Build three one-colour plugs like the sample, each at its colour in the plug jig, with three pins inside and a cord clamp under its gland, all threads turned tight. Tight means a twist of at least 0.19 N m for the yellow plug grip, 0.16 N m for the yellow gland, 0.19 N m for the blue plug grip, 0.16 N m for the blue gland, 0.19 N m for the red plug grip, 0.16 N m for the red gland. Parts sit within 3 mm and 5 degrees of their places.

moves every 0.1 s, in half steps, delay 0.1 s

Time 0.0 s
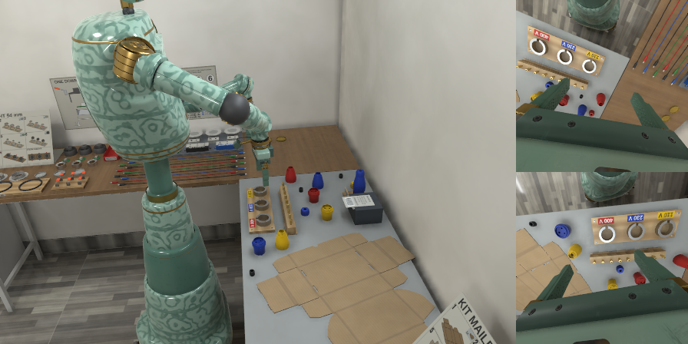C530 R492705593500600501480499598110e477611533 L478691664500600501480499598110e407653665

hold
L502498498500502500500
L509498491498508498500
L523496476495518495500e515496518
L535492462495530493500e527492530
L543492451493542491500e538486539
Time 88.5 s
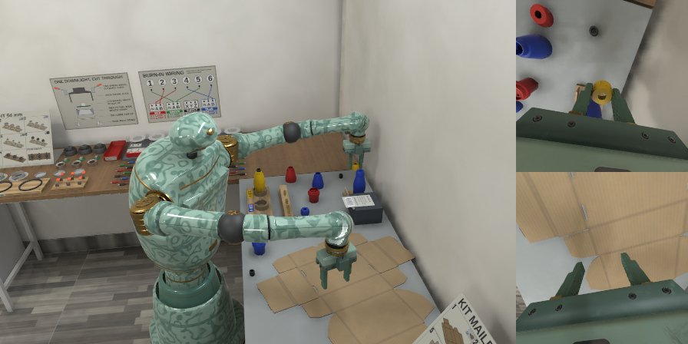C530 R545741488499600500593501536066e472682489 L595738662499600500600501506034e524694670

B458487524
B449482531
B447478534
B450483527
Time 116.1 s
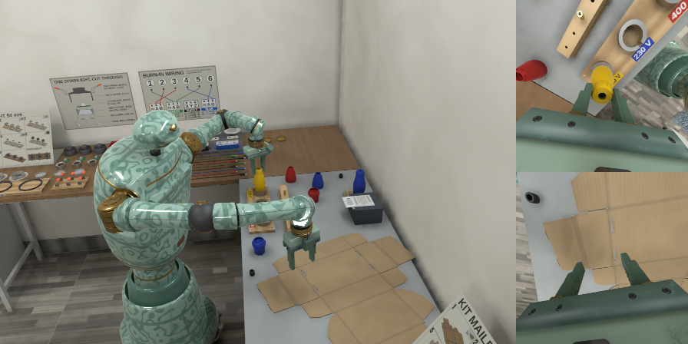C530 R522740510499600500588501548066e450682503 L488732653500600501412501452035e450692712

L500500498498500500531
hold
L500498500
hold
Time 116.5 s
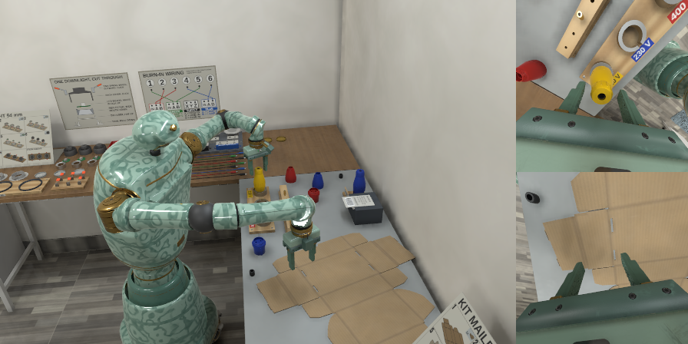C530 R522740510499600500588501548066e450682503 L488732653500600500412500452066e450692712

L498494500
L498478500
L499458496500498500500
L499448480500490500500e539514478
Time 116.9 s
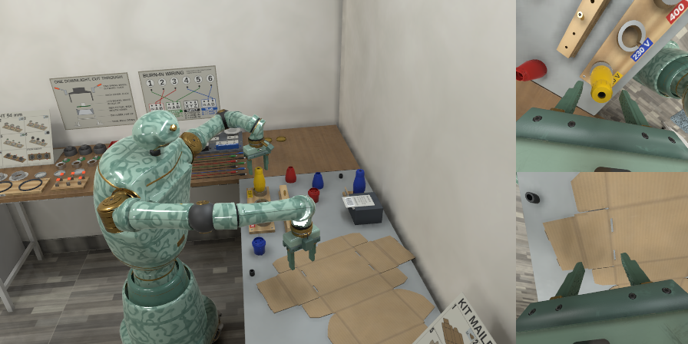C530 R522740510499600500588501548066e450682503 L488730653500600500412500452066e450692712

L500452460500480500500e559514465
L500476433502464500500e572508455
L499506411502448502500e577500446
L497520401502440502500e574488440
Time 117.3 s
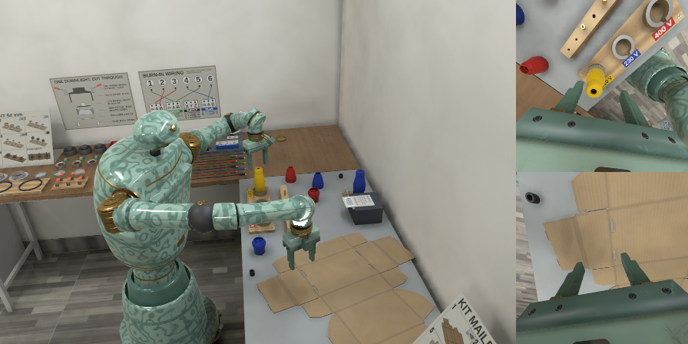C530 R522741510499600500588501548066e450682502 L488722645500600500421500439066e461695706

L497524399500436500500
L497526399500436498500
L497528399498436500500
L496526397498434500500
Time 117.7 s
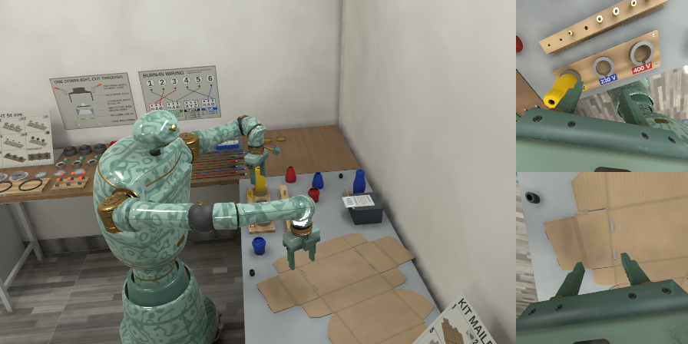C530 R522740510499600500588501548066e450682503 L488727624500600501455501411066e476693691

L497526399498436498500
L496526397498436498500
L496526397498436498500
L496528397498436500500
